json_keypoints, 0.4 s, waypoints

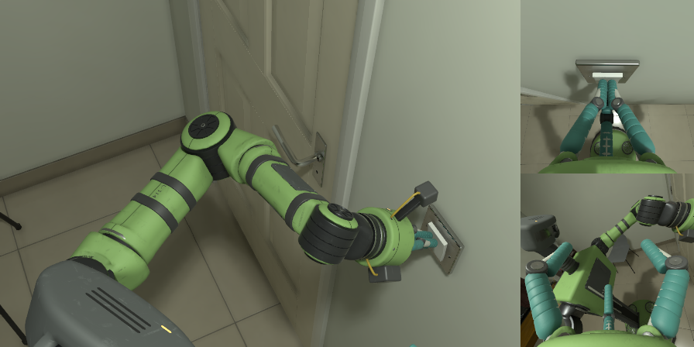R 324 -100 1449, -31 95 -7, 95 31 -3, 102. L 566 101 1261, 79 -2 -62, 28 -88 39, 2. Camera 116 -271 2157, 25 54 -81, 90 -43 -1
{"right": {"points": [362.1, -213.7, 1457.2, 266.5, -119.1, 1450.7, 382.3, -81.1, 1447.0]}, "left": {"points": [471.3, 103.1, 1335.0, 568.7, 91.1, 1265.0, 562.5, 110.2, 1256.5]}}

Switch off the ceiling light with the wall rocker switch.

{"right": {"points": [361.8, -213.8, 1457.3, 266.3, -119.2, 1450.8, 382.1, -81.2, 1447.2]}, "left": {"points": [477.9, 103.4, 1335.0, 575.3, 91.8, 1265.1, 569.7, 109.3, 1257.2]}}
